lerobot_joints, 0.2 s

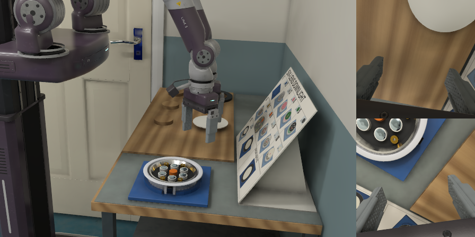R joints -7 39 37 76 0 28 -37, 480 -137 116, 0 0 -100, -70 71 0, 94. L joints -16 51 27 76 1 27 -71, 483 62 87, 0 -1 -100, 100 7 0, 94. Torso joints 813. Base. Camera 543 -1175 553, -11 93 -36, 99 13 4
{"right_j1.pos": -7.2, "right_j2.pos": 39.5, "right_j3.pos": 36.5, "right_j4.pos": 76.1, "right_j5.pos": -0.3, "right_j6.pos": 27.8, "right_j7.pos": -37.1, "right_grip.pos": 100, "left_j1.pos": -16.5, "left_j2.pos": 50.6, "left_j3.pos": 26.8, "left_j4.pos": 75.7, "left_j5.pos": 1.4, "left_j6.pos": 26.8, "left_j7.pos": -70.8, "left_grip.pos": 100, "t1.pos": 812.7, "forward.pos": 0.0, "left.pos": 0.0, "turn_left.pos": 0.0}

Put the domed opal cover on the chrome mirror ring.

{"right_j1.pos": -14.5, "right_j2.pos": 42.9, "right_j3.pos": 35.1, "right_j4.pos": 72.6, "right_j5.pos": 0.3, "right_j6.pos": 28.9, "right_j7.pos": -43.2, "right_grip.pos": 100, "left_j1.pos": -11.6, "left_j2.pos": 49.9, "left_j3.pos": 27.1, "left_j4.pos": 76.3, "left_j5.pos": -0.2, "left_j6.pos": 26.7, "left_j7.pos": -76.8, "left_grip.pos": 100, "t1.pos": 812.7, "forward.pos": -0.1, "left.pos": 0.1, "turn_left.pos": 0.0}
